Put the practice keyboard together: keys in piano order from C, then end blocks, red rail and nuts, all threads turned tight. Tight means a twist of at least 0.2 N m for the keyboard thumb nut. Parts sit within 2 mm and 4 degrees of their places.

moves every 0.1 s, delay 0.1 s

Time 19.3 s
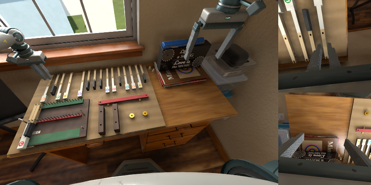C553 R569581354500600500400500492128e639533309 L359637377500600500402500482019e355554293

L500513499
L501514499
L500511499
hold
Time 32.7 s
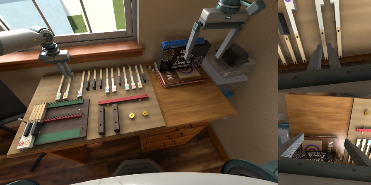C553 R569581354500600500400500492128e639533309 L389639383500600500402499482019e364552304

hold
hold
L501499499500500499490
hold
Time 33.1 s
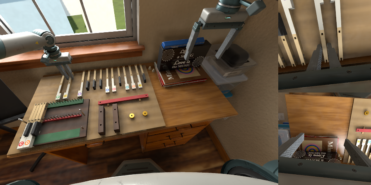C553 R569581354500600500400500492128e639533309 L389642383499600500402499482019e364554304

hold
L500499499
hold
hold
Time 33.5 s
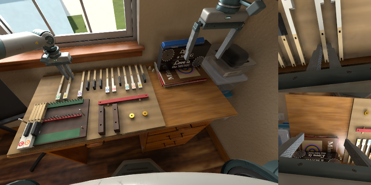C553 R569581354500600500400500492128e639533309 L389642383500600500402500482019e364554304

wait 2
L500497499501500500496
L500489499
L500478498
L500463493
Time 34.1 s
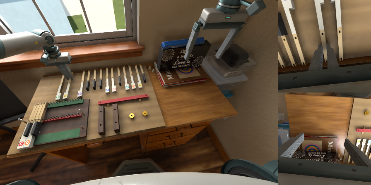C553 R569581354500600500400500492128e639533309 L389642383500600500402500482012e364554303

L499453484
L498453468
L496460452499500500500e474478465
L495471440
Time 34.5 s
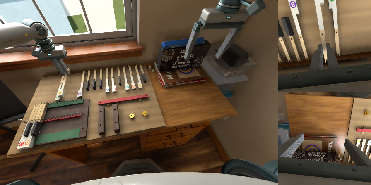C553 R569581354500600500400500492128e639533309 L389629379500600501402500482012e360548299

L495479434
L495487431
L495492430
L495497430
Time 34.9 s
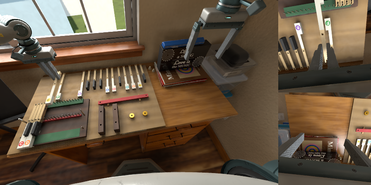C553 R569581354500600500400500492128e639533309 L387621360500600501402500482012e349543283

L495498430
L495499430499500500500e478508445
L495500431e481509445
L496504439e485510451
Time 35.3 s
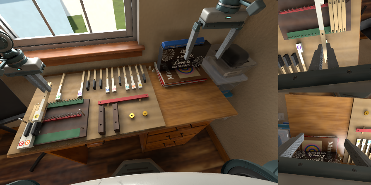C553 R569581354500600500400500492128e639533309 L386620337500600501402500482012e341546265

L497508450e490509461
L498515466e494509475
L499519480
L500516491
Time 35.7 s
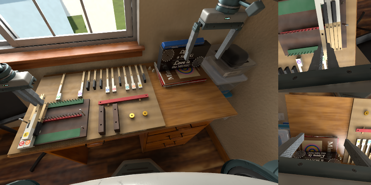C553 R569582354500600500400500492128e639533310 L384623321500600501402500482012e336549250

hold
hold
hold
hold
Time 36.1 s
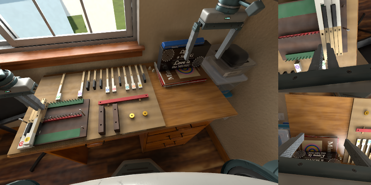C553 R569582354500600500400500492128e639533310 L384627318500600500402500482012e336551249

hold
L500500500
L500503500
L501507500
L501512499
L501516499
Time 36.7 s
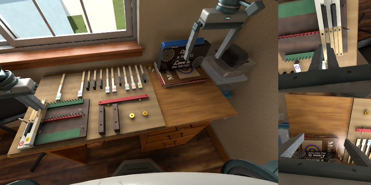C553 R569582354500600500400500492128e639533310 L384628318500600500402500482012e336551249

L500518499500500500510
L500513499500500500507
L500506499
L501493500
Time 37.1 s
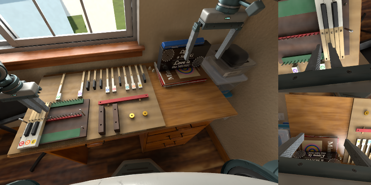C553 R569582354500600500400500492128e639533310 L384633318500600500402500482019e336552250

L500484504
L498481521
L496485539
L495493554e512488545
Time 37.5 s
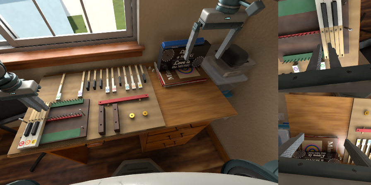C553 R569582354500600500400500492128e639533310 L384630320500600500402500482019e336551251

L494498562
L493501565
L493501565
L494502565
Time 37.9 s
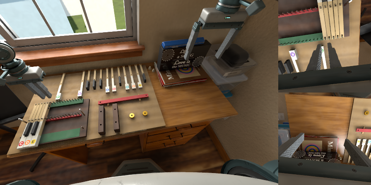C553 R569581354500600500400500492128e639533309 L382629339500600499402500482019e341548266

L493503565e526499553
L493503566e529500553
L493503565e532501553
L494505560e533504550
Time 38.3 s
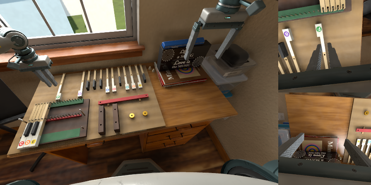C553 R569582354500600500400500492128e639533309 L379630360500600499402500482019e349547283

L495508552
L496514536
L498518521
L498516508
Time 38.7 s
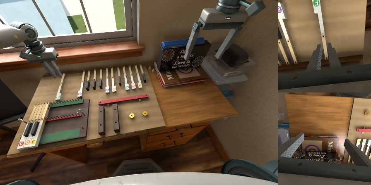C553 R569582354500600500400500492128e639533309 L378633378501600499402500482019e358549297

hold
hold
hold
L501499499
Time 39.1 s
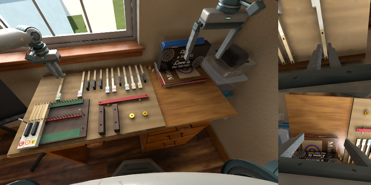C553 R569582354500600500400500492128e639533309 L377637381500600500402500482019e360551299

hold
L501502499
L501507500
L501511500501500500500
L501514500
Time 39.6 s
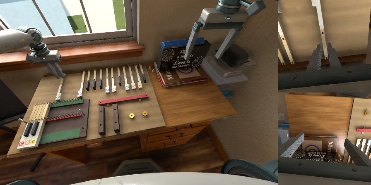C553 R569582354500600500400500492128e639533309 L377638381500600500402500482019e360552299

L501512499
L500508499
L500503499
hold
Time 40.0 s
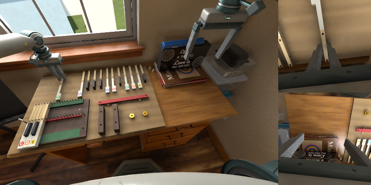C553 R569582354500600500400500492128e639533309 L377642381500600500402500482019e360554299

L501499499500500500489
hold
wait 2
L500494499500500500496
L500485499
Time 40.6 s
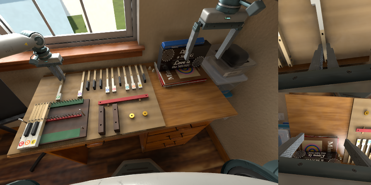C553 R569582354500600500400500492128e639533309 L378642381500600500402500482012e360554299

L501471496
L502457490
L504452478
L506455462e480477471
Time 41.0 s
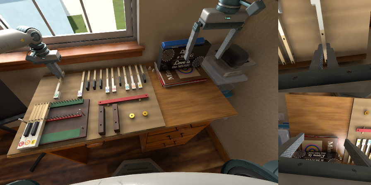C553 R569582354500600500400500492128e639533309 L378636380500600501402500482012e359551297

L508465448e475481462
L509474440
L510483435
L511490433
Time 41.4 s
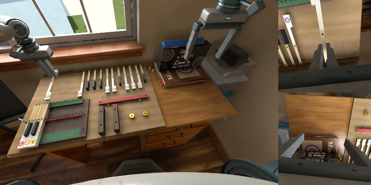C553 R569582354500600500400500492128e639533309 L380623366499600502402500482012e351544286

L512495432
L512497431
L512499431e481505453
L511500431
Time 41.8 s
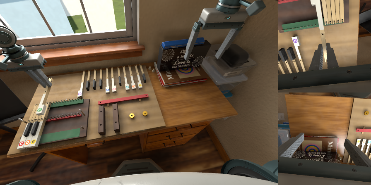C553 R569581354500600500400500492128e639533309 L383620345499600501402500482012e343545270

L510502437
L509506446
L507512461
L505518476
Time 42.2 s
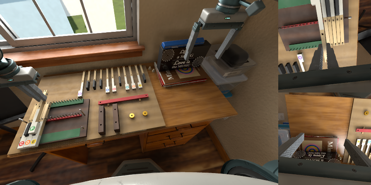C553 R569582354500600500400500492128e639533310 L386621325500600501402500482012e338548255

L503518488
L502512494
hold
hold
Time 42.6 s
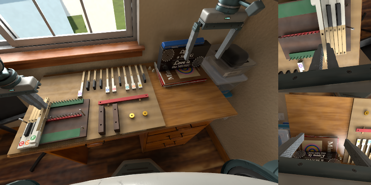C553 R569582354500600500400500492128e639533310 L388626319500600500402500482012e337550251

L500499499
hold
hold
L500501500
L500503500
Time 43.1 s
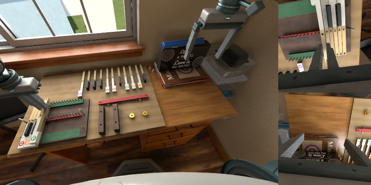C553 R569582354500600500400500492128e639533310 L388627319500600500402500482012e337550251

L500507499
L501511499
L501516499
L501518499500500500510
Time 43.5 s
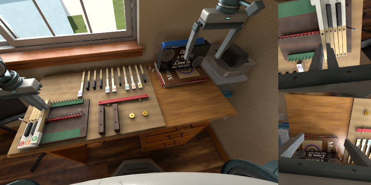C553 R569582354500600500400500492128e639533310 L387629319500600500402500482012e337551251

L500515499500500500507
hold
hold
L501498499
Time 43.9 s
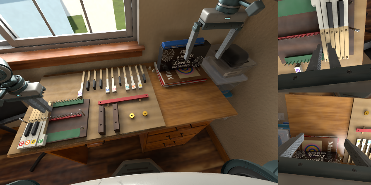C553 R569582354500600500400500492128e639533309 L387634319500600500402500482019e337552252

L501490500
L503482505
L509481520e508487526
L517485537
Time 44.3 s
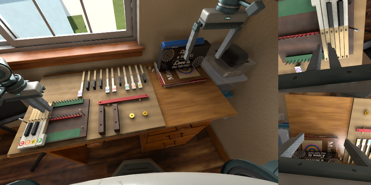C553 R569582354500600500400500492128e639533310 L388632320500600500402500482019e337552252

L523492551
L527497559
L528501561
L528502562
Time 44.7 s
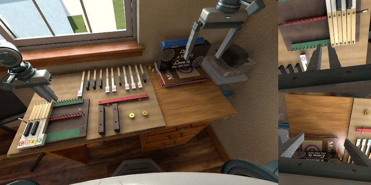C553 R569581354500600500400500492128e639533310 L394628334500600500402500482019e342547268

L528502562e534493561
L529502561e536496558
L528502562e540499558
L528502561e542502555
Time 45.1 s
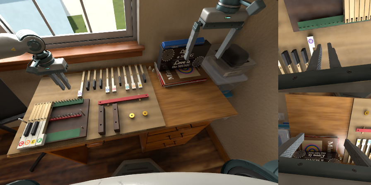C553 R569581354500600500400500492128e639533309 L403630354500600499402500482019e352545288

L528502562e545503553
L528502561
L526504556
L522507548
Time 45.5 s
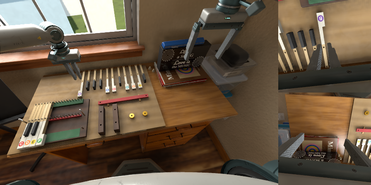C553 R569582354500600500400500492128e639533309 L412631374500600499402500482019e366545305

L515513534
L508518520
L503515509
L500509502
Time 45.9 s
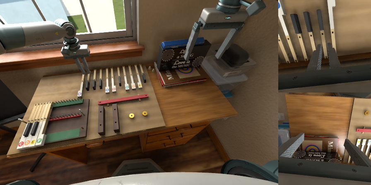C553 R569582354500600500400500492128e639533309 L418634387500600499402500482019e377549314

hold
hold
hold
L500504499
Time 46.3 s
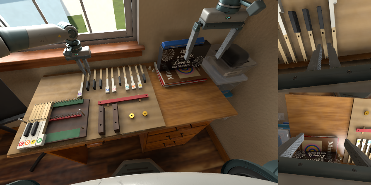C553 R569581354500600500400500492128e639533309 L418637388500600500402500482019e377550315

L499510499
L499514499
L499515499
L500511499
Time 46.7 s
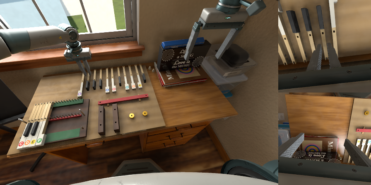C553 R569581354500600500400500492128e639533309 L418639388500600500402500482019e377552315

hold
hold
L500499499500500500490
hold
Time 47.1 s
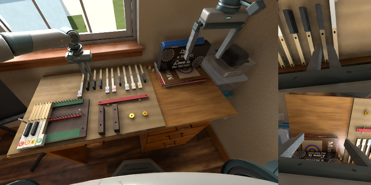C553 R569581354500600500400500492128e639533309 L418642388500600500402500482019e378553315

hold
hold
L500497499500500500497
L500488499500500500504
L499476497
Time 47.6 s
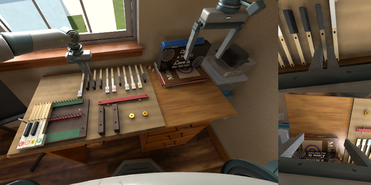C553 R569581354500600500400500492128e639533309 L418642388500600500402500482012e378553315

L496460489
L492451478e482472483
L485453462
L479462447
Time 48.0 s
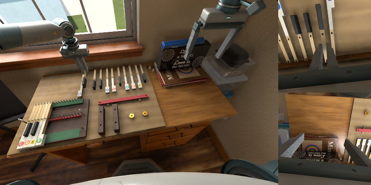C553 R569582354500600500400500492128e639533309 L416630384500600501402500482012e375548313

L476473437
L474481432
L473488430e458496448
L473493429e460498445
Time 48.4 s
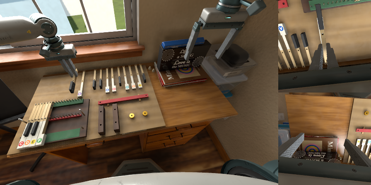C553 R569581354500600500400500492128e639533309 L409621365500600501402500482012e361541299

L473497428
L473499428
L472500428
L473501430
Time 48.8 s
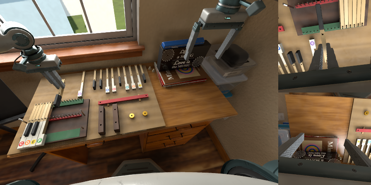C553 R569582354500600500400500492128e639533309 L400620343500600501402500482012e348542280

L476503436
L480507446
L486514462
L492520477
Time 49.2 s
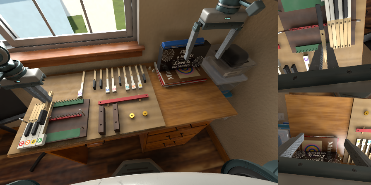C553 R569582354500600500400500492128e639533310 L392622324500600501402500482012e339547259

L497517489
hold
hold
hold
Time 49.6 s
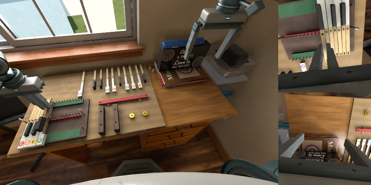C553 R569582354500600500400500492128e639533309 L391627319500600500402500482012e337550254

hold
hold
L500501500
L500503501e502497505
L500507500
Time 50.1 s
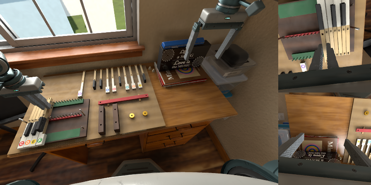C553 R569582354500600500400500492128e639533310 L391627320500600500402500482012e337550254

L500511500
L500516499
L501518499500500500510
L501514499501500500507
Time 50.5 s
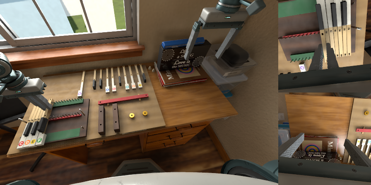C553 R569581354500600500400500492128e639533310 L391630320500600500402500482012e337549255

hold
hold
L500498499
L502489500
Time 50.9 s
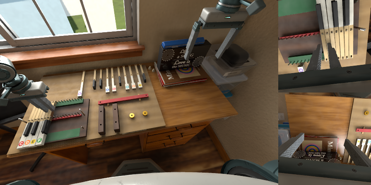C553 R569581354500600500400500492128e639533309 L391634320500600501402500482019e337550255

L506481504
L519480517
L534486531
L545493541e526485568
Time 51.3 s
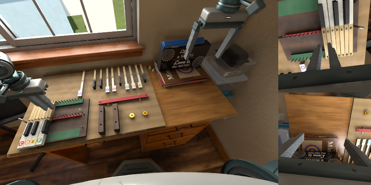C553 R569581354500600500400500492128e639533310 L393629322500600501402500482019e338549257

L551498547e532484573
L553500548500500500500e537488573
L554501548e540491569
L554501548
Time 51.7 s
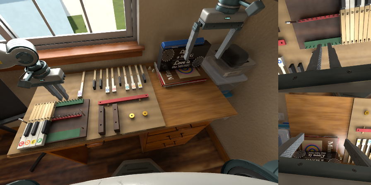C553 R569582354500600500400500492128e639533309 L408629336500600500402500482019e347545279

L554501548
L554501548
L554501548
L554501548
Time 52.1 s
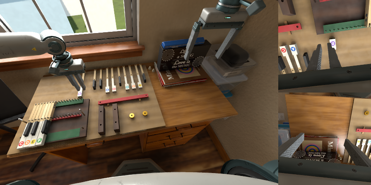C553 R569581354500600500400500492128e639533309 L425629352500600500402500481019e361543299

L553501548
L553501548e557503545
L553501548e560502542
L553501548e562505539
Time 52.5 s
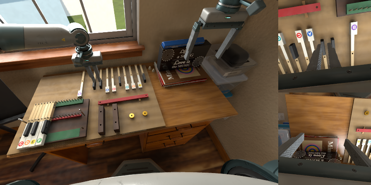C553 R569581354500600500400500492128e639533309 L442630368500600499402500481019e378544315

L553501548e565507536
L553501548e569511534
L552502548
L548503545
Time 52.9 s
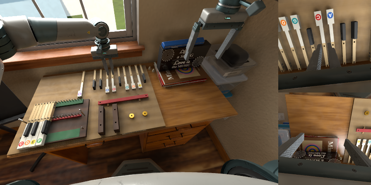C553 R569582354500600500400500492128e639533309 L457631382500600499402500481019e399546327

L542506539
L530513527
L517518517
L506516508
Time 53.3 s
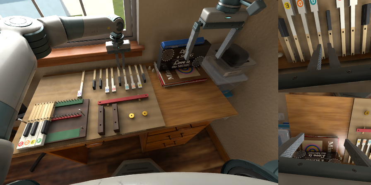C553 R569581354500600500400500492128e638533309 L474632397500600499402500481019e419550334

hold
hold
hold
hold
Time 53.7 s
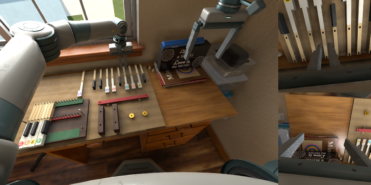C553 R569581354500600500400500492128e638533309 L476637399500600500402500482019e422553334

hold
hold
L498499498
hold
hold
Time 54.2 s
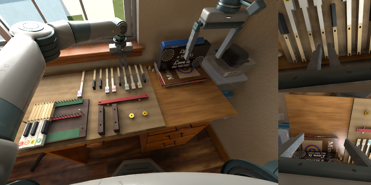C553 R569581354500600500400500492128e638533309 L476637399500600500402500482019e422553334

hold
L499505499
L499510499499500500500
L499514499
